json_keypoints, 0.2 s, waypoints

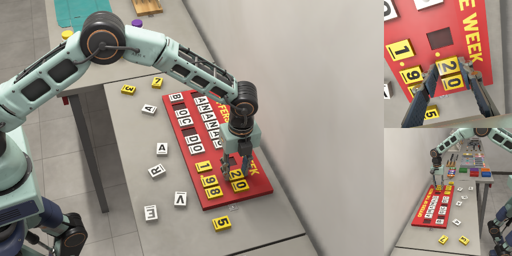R 618 -159 44, 1 -1 -100, 99 -13 1, 43. Base. Camera 208 -770 1007, 28 62 -73, 91 -41 0
{"arm": {"points": [617.5, -158.2, 163.6, 587.1, -154.9, 43.3, 649.8, -163.0, 43.8]}, "base": [0.0, 0.0, 0.000]}

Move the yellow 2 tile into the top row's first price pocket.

{"arm": {"points": [617.6, -158.1, 163.6, 591.7, -155.5, 43.4, 645.3, -162.4, 43.9]}, "base": [-0.1, -0.2, 0.000]}
